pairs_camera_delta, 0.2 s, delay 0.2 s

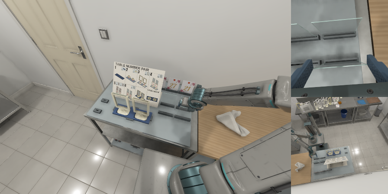R 279 65 703, 13 28 95, 95 23 -20, 101. Base. Camera 746, 0 -66 -75

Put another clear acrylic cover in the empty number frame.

position x=+0 y=-7 z=-8 grip=-3 | base forward=+0 left=+0 turn_left=+0.0
